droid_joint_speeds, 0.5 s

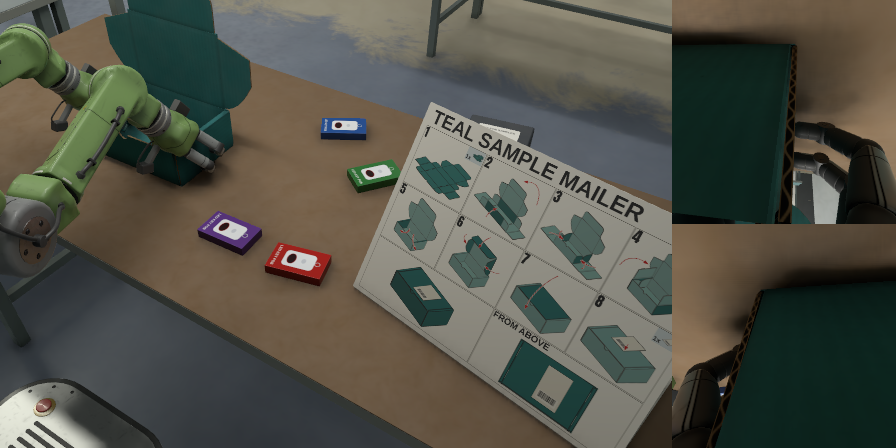R joints -19 -24 42 83 140 83 88, 533 -110 794, 57 -7 -82, 5 100 -6, 14, tips 19 -16 131, 18 13 127, -18 7 128, -18 -15 131. L joints -13 -30 51 81 19 -78 -56, 534 110 805, 57 -8 -82, 4 100 -6, 10, tips 18 15 127, 18 -10 124, -18 -8 127, -18 16 127. Torso joints 690. Base. Camera -156 -833 1494, 63 39 -67, 53 -85 0

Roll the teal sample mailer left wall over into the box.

[0.00, 0.00, 0.00, 0.00, 0.00, 0.00, 0.00, 0.92, 0.000, 0.000, 0.000, 0.000, 0.000, 0.000, 0.000, 0.000, 0.000, 0.000, 0.000, 0.000, 0.07, -0.01, 0.00, 0.01, 0.11, 0.02, -0.11, 1.00, 0.000, 0.000, 0.000, 0.000, 0.003, -0.001, 0.000, 0.004, -0.001, 0.000, 0.000, 0.000, 0.000, 0.000, 0.000, 0.000]
